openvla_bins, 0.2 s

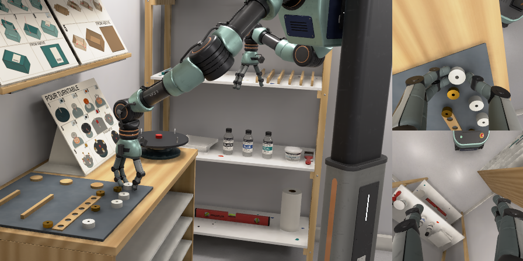R 232 -202 2305, -3 97 25, -79 13 -60, 126, tips 0 -75 146, 12 74 147, -12 74 147. L -209 164 1636, -3 97 24, 81 17 -57, 28, tips 0 23 146, 12 -21 146, -12 -22 147. Base. Camera 595, 3 -97 -25

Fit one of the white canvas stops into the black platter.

128 128 128 128 128 128 255 128 128 128 128 128 128 128 128 128 128 128 128 128 128 128 21 128 125 127 128 130 128 128 130 128 128 128 128
